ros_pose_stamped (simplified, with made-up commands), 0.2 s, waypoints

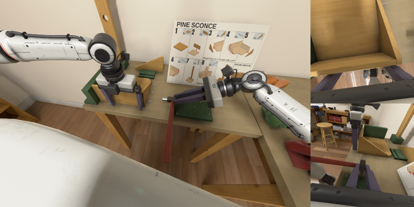R 461 39 56, -15 85 -50, 98 18 0, 20. L 372 253 25, 3 0 -100, 16 -99 0, 128. Base. Head 20 52. Camera 141 26 415, 58 21 -79, 34 -94 0
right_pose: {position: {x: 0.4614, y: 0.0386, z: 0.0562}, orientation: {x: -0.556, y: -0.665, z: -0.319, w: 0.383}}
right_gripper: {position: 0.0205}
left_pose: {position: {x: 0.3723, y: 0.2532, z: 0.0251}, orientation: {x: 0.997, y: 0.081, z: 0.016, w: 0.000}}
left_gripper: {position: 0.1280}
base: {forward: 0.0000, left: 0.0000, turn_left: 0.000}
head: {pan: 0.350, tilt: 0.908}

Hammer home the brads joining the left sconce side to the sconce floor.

right_pose: {position: {x: 0.4604, y: 0.0387, z: 0.0566}, orientation: {x: -0.554, y: -0.664, z: -0.319, w: 0.388}}
right_gripper: {position: 0.0002}
left_pose: {position: {x: 0.3683, y: 0.2528, z: 0.0671}, orientation: {x: 0.997, y: 0.081, z: 0.015, w: 0.000}}
base: {forward: -0.0001, left: 0.0004, turn_left: 0.001}
head: {pan: 0.348, tilt: 0.908}
